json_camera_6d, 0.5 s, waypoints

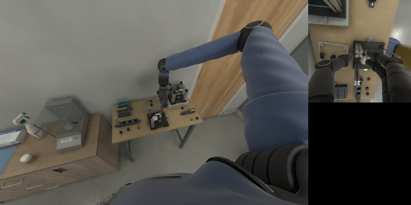R 72 13 925, 1 72 70, 25 67 -70, 36, tips 0 -30 177, 15 29 178, -15 28 178. Base. Head -14 48. Camera 857, 0 -66 -75
{"arm": {"position": [0.072, 0.013, 0.925], "rotation": [0.968, -0.183, 0.174, 0.252, 0.671, -0.698], "gripper": 0.036, "thumb": [0.000, -0.030, 0.177], "index": [0.015, 0.029, 0.178], "middle": [-0.015, 0.028, 0.178]}, "base": [0.000, 0.000, 0.000], "head": [-0.250, 0.838]}

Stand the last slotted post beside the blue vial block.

{"arm": {"position": [-0.018, 0.002, 0.868], "rotation": [0.968, -0.184, 0.172, 0.252, 0.669, -0.699], "gripper": 0.043, "thumb": [0.000, -0.034, 0.177], "index": [0.015, 0.031, 0.178], "middle": [-0.015, 0.032, 0.178]}, "base": [0.000, 0.000, 0.000], "head": [-0.249, 0.838]}
